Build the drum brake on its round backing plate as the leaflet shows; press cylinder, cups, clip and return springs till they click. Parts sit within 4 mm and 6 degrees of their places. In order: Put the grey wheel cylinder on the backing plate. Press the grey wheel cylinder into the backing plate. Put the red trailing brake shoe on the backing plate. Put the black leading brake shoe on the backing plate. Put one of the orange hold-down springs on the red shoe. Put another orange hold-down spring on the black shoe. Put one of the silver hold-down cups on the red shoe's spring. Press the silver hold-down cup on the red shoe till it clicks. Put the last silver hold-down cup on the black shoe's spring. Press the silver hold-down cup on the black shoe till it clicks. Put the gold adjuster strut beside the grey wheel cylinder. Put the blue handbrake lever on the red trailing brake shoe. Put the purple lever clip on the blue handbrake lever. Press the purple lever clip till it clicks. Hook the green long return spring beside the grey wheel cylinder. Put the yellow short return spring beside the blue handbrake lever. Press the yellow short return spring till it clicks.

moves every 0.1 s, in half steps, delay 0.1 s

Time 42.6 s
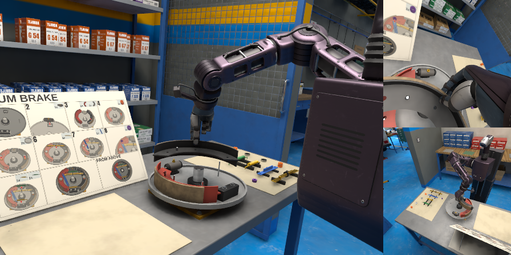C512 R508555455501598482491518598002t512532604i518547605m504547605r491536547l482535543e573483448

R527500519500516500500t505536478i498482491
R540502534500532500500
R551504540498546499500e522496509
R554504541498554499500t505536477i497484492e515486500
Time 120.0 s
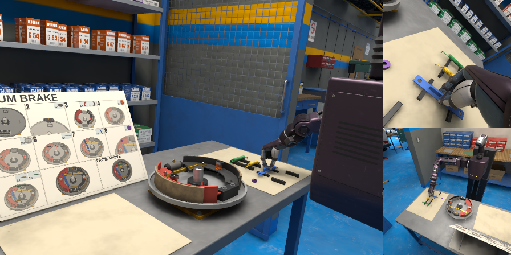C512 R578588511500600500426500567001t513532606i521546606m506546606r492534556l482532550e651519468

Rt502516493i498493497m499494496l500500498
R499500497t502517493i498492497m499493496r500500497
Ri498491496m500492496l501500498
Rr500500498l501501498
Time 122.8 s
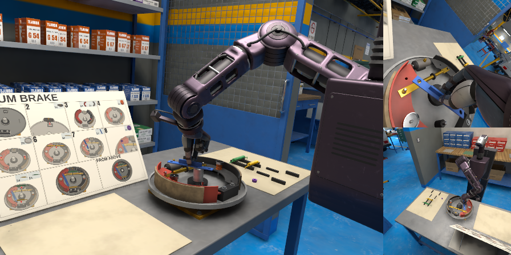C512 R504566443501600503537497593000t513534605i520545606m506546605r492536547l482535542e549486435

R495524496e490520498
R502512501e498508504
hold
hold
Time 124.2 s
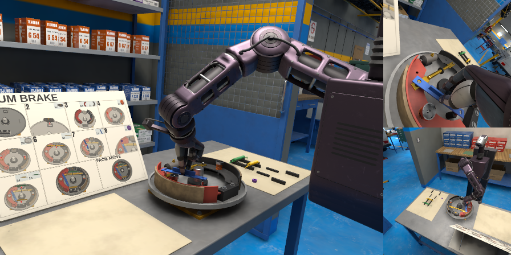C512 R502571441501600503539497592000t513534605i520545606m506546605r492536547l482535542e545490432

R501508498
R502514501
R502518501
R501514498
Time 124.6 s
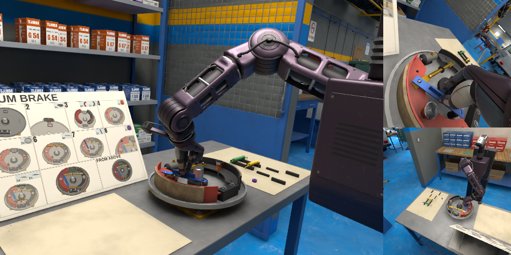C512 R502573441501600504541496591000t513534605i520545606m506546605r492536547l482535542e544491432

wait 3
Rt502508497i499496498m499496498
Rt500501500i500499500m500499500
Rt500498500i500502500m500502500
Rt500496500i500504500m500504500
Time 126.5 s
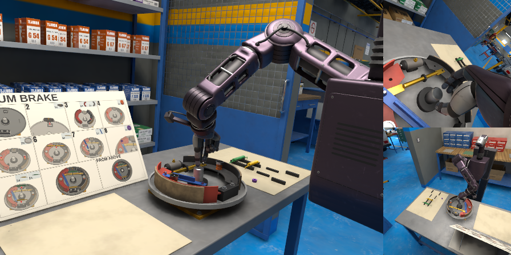C512 R515566451500600504527496596028t512519604i520560606m505559605r492534555l482533550e558483446

R590498567498460499500e603470559
R590498567498458499500e613480557
R590502567496458498500e628500563
R590510565497458497500e649532574
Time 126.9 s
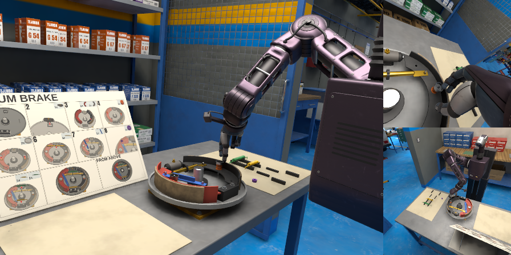C512 R533566465499600502499498600028t512519604i520560606m505560605r492534555l483533550e579477458

R587520563499460497500e660564574
R585532562500462500500e668588559
R578540558500468500500e654594536
R568544549500476500500e630590516
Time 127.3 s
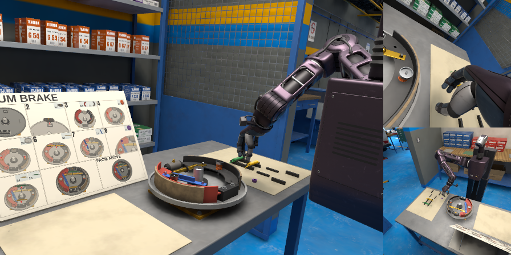C512 R551570478500600500470500595028t512519604i520560606m505560605r492534555l483533550e611487472

R548540537500484500500e591574505
R524536521501492498500e552558504
R508526507501496498500e524538503
hold
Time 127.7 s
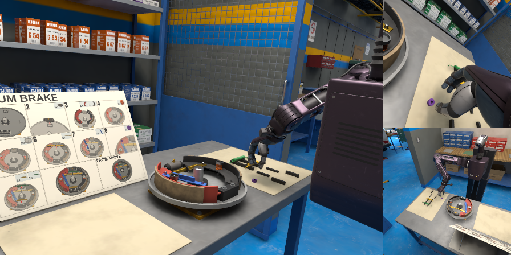C512 R561579486500600500458500591028t512519604i520560606m505560605r492534555l483533550e630503475

R501502498
hold
hold
hold
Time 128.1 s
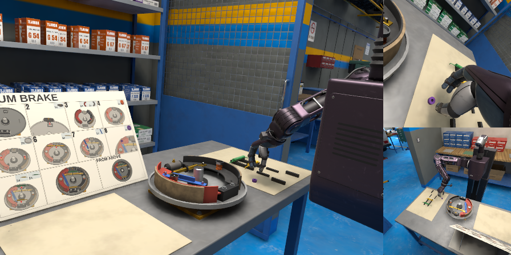C512 R562580487500600500458500591028t512519604i520560606m505560605r492534555l483533550e631505475

hold
R497498497
hold
R497500497
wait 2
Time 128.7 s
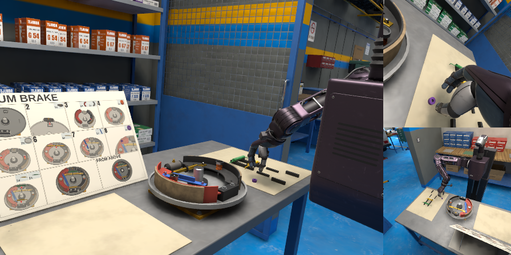C512 R561580487500600500458500591028t512519604i520560606m505560605r492534555l483533550e631505475

R498498499
R498500499
R498512499e501514503
R498528499e502532505
R499542497e506544507
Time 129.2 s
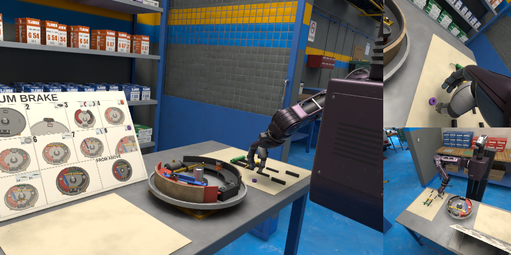C512 R561582487500600500458500591028t512519604i520560606m505560605r492534555l483533550e631506475

R499546497t500505500i500493500m500495500e502548505
R501538498e501540503
R501526498t500505500i500493499m500495500e502528501
R499512497t500504500i500493499m500495500e506514500
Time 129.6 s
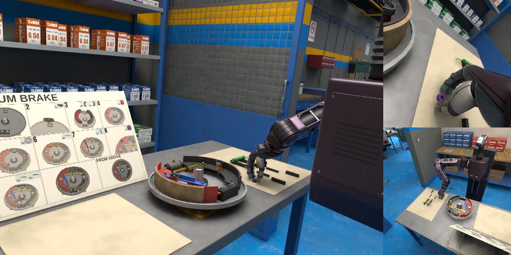C512 R561590487501600500458500591019t513523604i520554606m505555605r492534555l483533550e630515476

R498506499t500504500i500494500m500495500e509514499
Rt500505500m500495500e509510499
Rt500505500i500495500m500495500
Rt500501500i500499500m500495500
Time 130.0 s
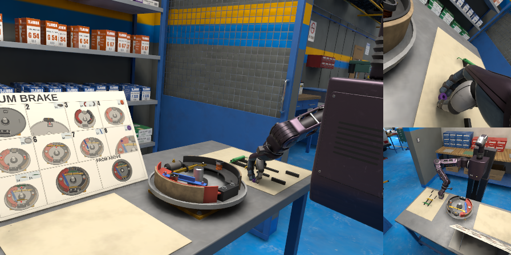C512 R561591487500600500458500591012t512525605i520548606m505550605r492534555l483533550e631518476

R501504498500500500500t501506498i499497499m500499499
Rt501510497i499496498m500498498r500500498l500501499
Rl500500498
Ri499495498m499496498r500500497
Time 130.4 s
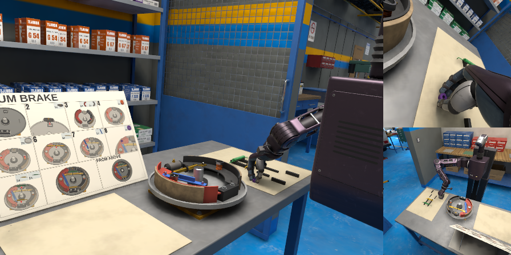C512 R561591487500600500458500591010t513526605i520547606m506549605r492534554l482533549e632518476

R499492497t501510498l500500498
R499474497
R490448494m500496499r500500498l501500498
R476426486e489460500
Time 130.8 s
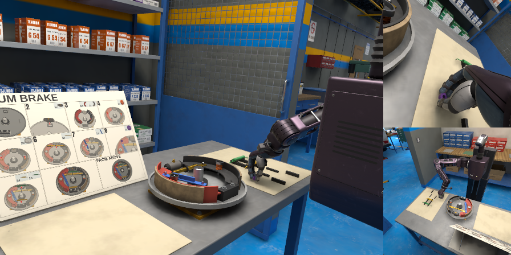C512 R561588487500600500458500591009t513527605i521547605m505549605r492533552l482533547e632517476

R453416472r500500498l500500498e465450505
R432424460e432452509
R414438450e404448508
R403452446t500509497r500501499l500501499e382428498
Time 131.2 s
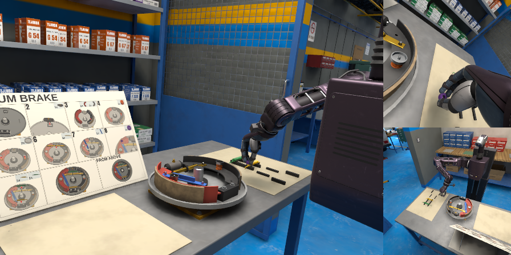C512 R551573481500600500458500591009t513527605i521547605m505549606r492533550l482533545e625508477

R400466442e371420482
R399478442e369436473
R399490442e374454464
R399496442m500496498r499501499l500501500e379468457
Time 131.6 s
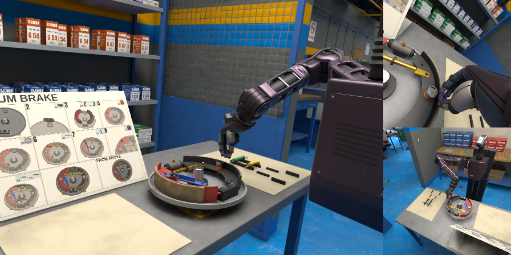C512 R530567470501600500458500591009t512527605i521547605m505549606r492534549l482534544e600494474

R399498442e387486454
R397498439e396502453
R397500439e403514452
R396498438e407520447
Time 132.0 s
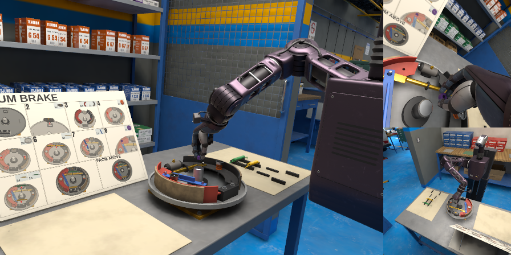C512 R509566458501600500458500591009t512527605i521547605m505549605r491535548l482535544e576491465

R404502444e418524447
R415510448e429542456
R440518463e453554477
R468528483e477556497
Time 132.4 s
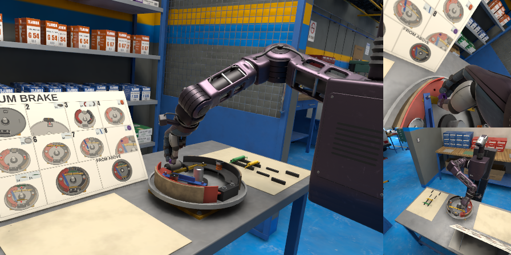C512 R491568447501600500458501591009t512527605i521547605m505549605r491535548l482535544e559496455

R493526497e494542509
R502514501
hold
hold
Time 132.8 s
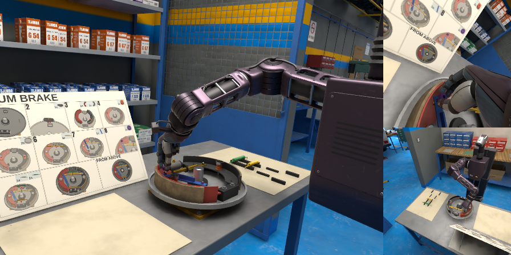C512 R488572446500600500458500591009t512527605i521547605m505549605r491535548l482535544e555505454

hold
Rt502509498
R503500499
hold
R503500499
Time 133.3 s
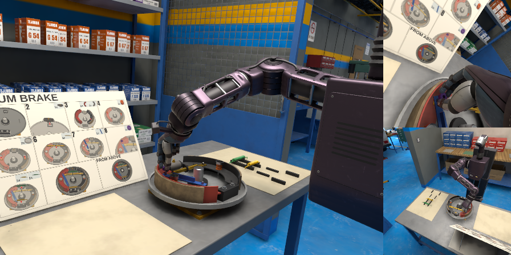C512 R488572446500600500458500591009t512527605i521547605m505549605r491535548l482535544e555505455

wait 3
R502500496
R502502496
R502508496
R502510496
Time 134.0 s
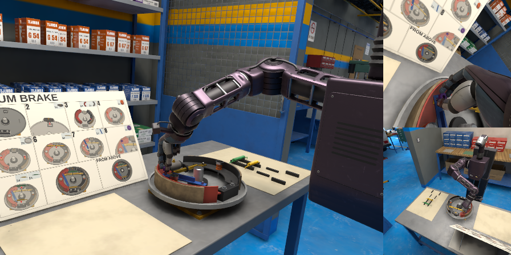C512 R489572446500600500458500591009t512527605i521547605m505549605r491535548l482535544e556505455

hold
R499502497
hold
hold
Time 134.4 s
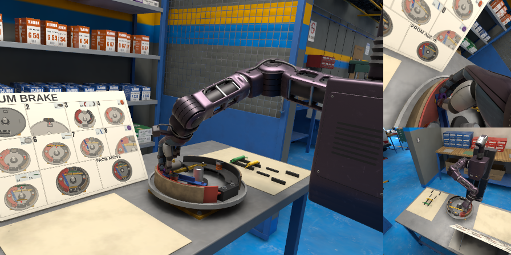C512 R489574446500600500458500591009t513527605i521547605m505549605r491535548l482535544e555506455

hold
R501504498
R501508498e502516505
hold
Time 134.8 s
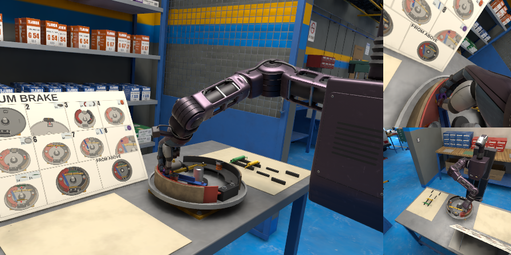C512 R489574446500600500458500591009t513527605i521547605m505549605r491535548l482535544e555506455

hold
hold
Rt500507498i499496499m500497499
Rt500502500i500499500m500499500
Rt500499500i500501500m500501500
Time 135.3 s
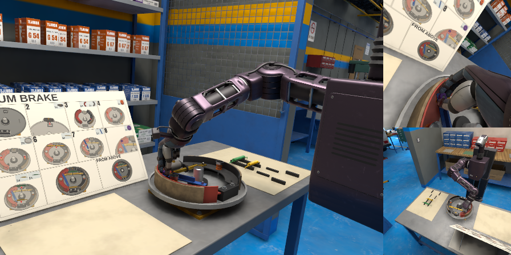C512 R489575446500600500458500591009t512527605i521548606m505549605r491535548l482535544e555508455

Rt500497500i500503500m500503500
Rt500495500i500505500m500505500
Rt500495499i500508499m500506499r500500502l500500501
Rt500499500i499505500m500504500l500498504
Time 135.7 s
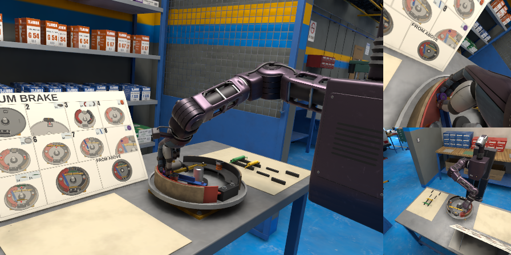C512 R489575446500600500458500591015t512524605i521551606m505552606r491535548l482535544e555508455

Rr500499505
R501498498l500500503
R502488496t500501500r500499504l500500501
R503480497t500508500i500494500m500495500l501500502e502476496
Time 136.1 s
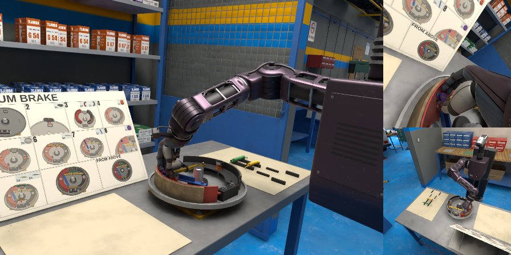C512 R489575446500600500458500591021t512522605i520556606m505556605r491534553l482533548e555508455

R503484497r500500502l501499502
Rt500507500i500493500m500494500
Rt500504499m500494499
Rt501509497i499495498m500496498r500500499
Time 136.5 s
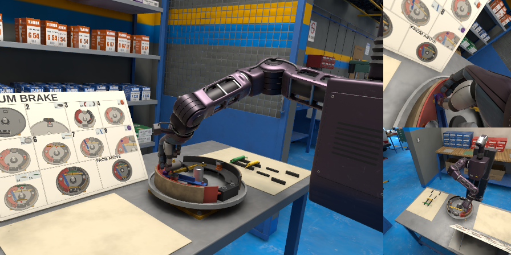C512 R489572446500600500458500591009t512529605i520550606m505551606r491534556l482533550e556505455

Rt500501500i500499500m500498500r501500500
Rr501500500
R501506498t500497501r500500501
R501514498r499500500
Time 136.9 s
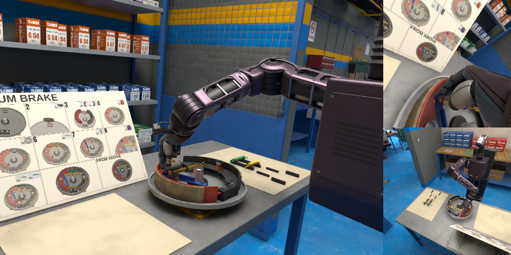C512 R489572446500600500458500591002t512533604i520547606m505548605r492534555l482533550e556505455

R499514497
R500512496e502518505
R502516496i500500499
R502518496
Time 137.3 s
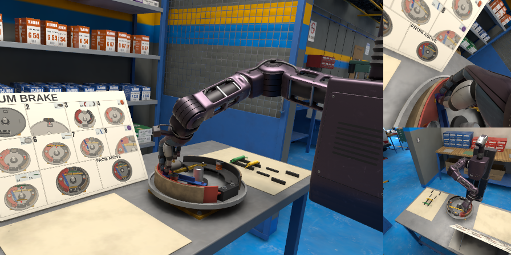C512 R489574446500600500458499591003t513531605i520547606m505547604r491534556l482533550e556507455

hold
R500516496m500501502
hold
hold
R502492496e500482496
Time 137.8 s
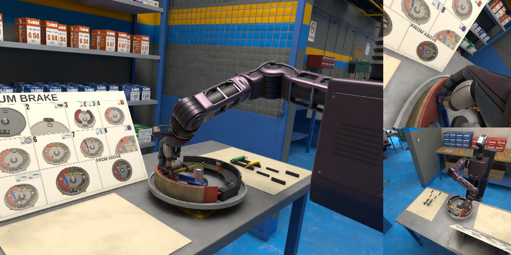C512 R489574446500600501458499591003t513532604i520547605m505547604r491534556l482533550e556508455

R504470502t500492500i500507500m501509503e507466499
R521458528500498500500t500487500i500511500m501514501e530440510
R546458557500494500500t500489500m500510500e555434529
R563474579500492500500t500494500m500504499e574452545
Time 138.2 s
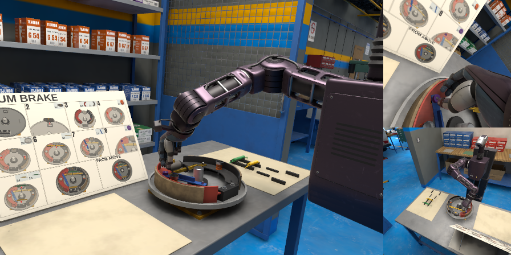C512 R490570448500600500457500590016t513526605i520553605m506555607r491534556l482533550e558501456

R569490586500492500500e584478554
R568498588500490500500e589494553
R566498587500488500500e592500550
R566498587500488500500e592502544
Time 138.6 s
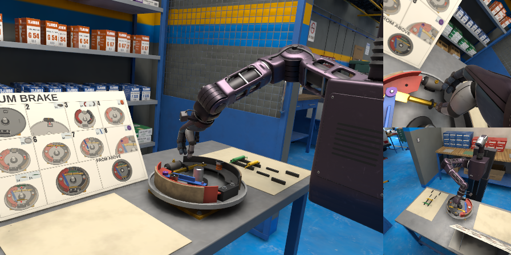C512 R504566465500600500451500587026t513520605i520558605m506559606r491534556l482533550e574495466

R568500588500486500500e593504536
R568502588500486500500e592506529
R566502587500486500500e587516525
R566504587500486500500e590530523
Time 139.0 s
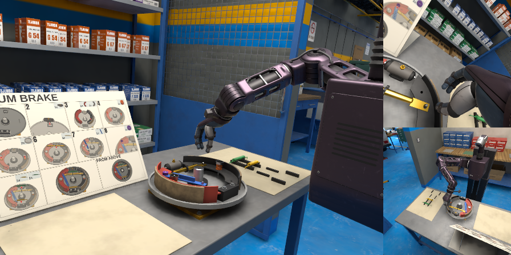C512 R518567484500600500443500582026t513520605i520558605m506559606r491534556l482533550e593496473

R568508588501486498500e588536518
R568512588501488498500e573530510
R564512586502488501500e567528506
R564514586502488501500
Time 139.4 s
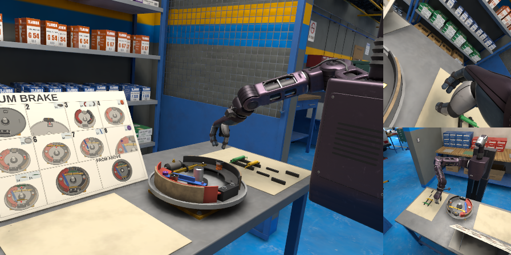C512 R531568502500600500436501576026t513520605i520558605m506559606r491534556l482533550e610502477

R567516585500488500500
R566514587500488500500
R565514585502488501500
R559512578503492499500
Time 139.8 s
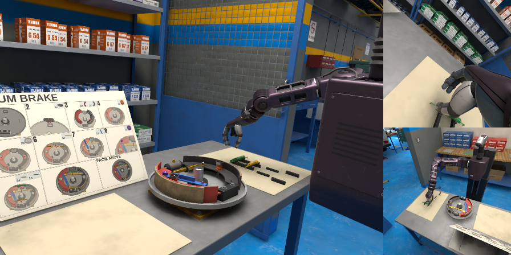C512 R545572520500600499429501571026t513520605i520558605m506559606r491534556l482533550e620507477

R551514566503494499500
R531518541
R515522517
R505516504500498500500
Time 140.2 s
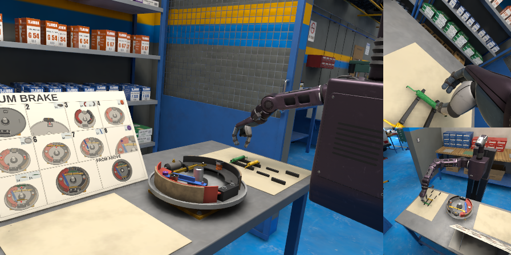C512 R555575534500600500426500567026t513520605i520558605m506559606r491534556l482533550e623513478

hold
hold
hold
hold
hold
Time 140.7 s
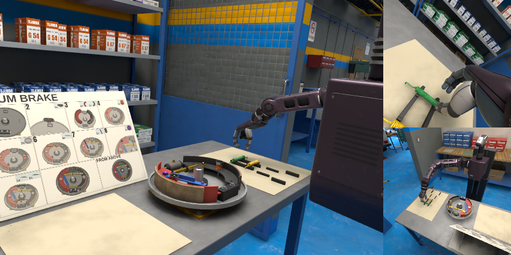C512 R556577535500600500425500567026t513520605i520558605m506559606r491534556l482533550e622515478

R498498495
hold
hold
hold
R499512497e496496498
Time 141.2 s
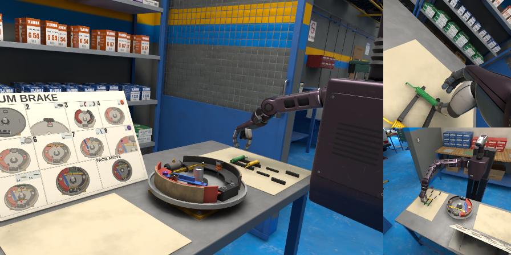C512 R555577534500600500425500567026t513520605i520558605m506559606r491534556l482533550e622515478

R499526497e490506503
R497540497
R499546497t500506500i500496501m500494500
R501538498
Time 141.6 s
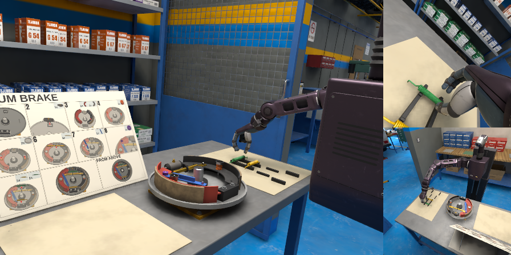C512 R555582534500600500425500567026t513520605i520558605m506559606r491534556l482533550e621516478

R501524498i500495500m500494500
R500512496t500505500i500493500m500494500
Rt500504500i500493500m500494500
R499502497t500505500i500494500m499494500
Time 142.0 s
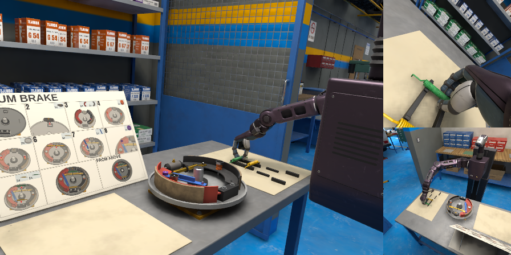C512 R555588535500600500425500567014t513526605i520553606m506552606r491534556l482533550e620519479

Rt500501499i500497499m499498499
Rt501507497i499496498m499496497r500500499l500500499
R502500496t501514495i499494497m500494496r500500497l500500498
Rt502517494i498493497m500493496l501500498
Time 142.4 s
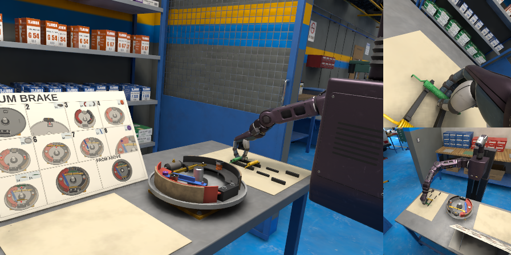C512 R555588534500600500425500567010t513526604i520549606m505549606r491534555l482533550e619519479

Rt502516495l501500498
Rr500500498l501501498
Rt501514495m499492497r500500498
Rr500500498l500500498
R501488498
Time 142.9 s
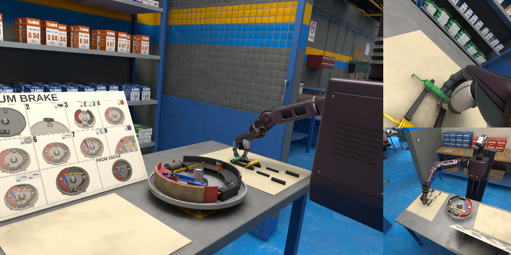C512 R555588534500600500425500567008t513528604i519549605m506549605r491534552l483533547e620519479

R501472498r500500498l500500498
R492452488
R479436472
R461436452r500501498l500501499e502452496
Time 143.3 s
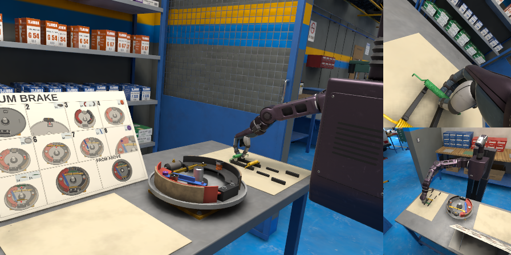C512 R555584534500600500425500567008t512528604i519549605m505549605r492534550l482533545e621517478

R445448433
R434460419
R433464415e483482500
R431464414
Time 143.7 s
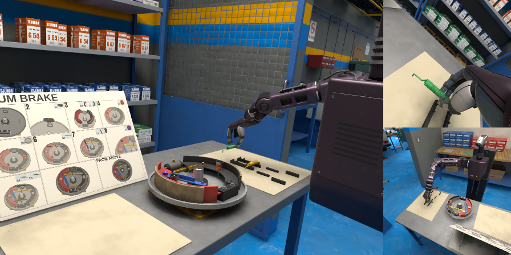C512 R545573522500600500426500567008t512528604i519549605m505549605r492534548l482534544e619508478

R431466414
R429470415
R429476415
R429484413500498500500e439480495
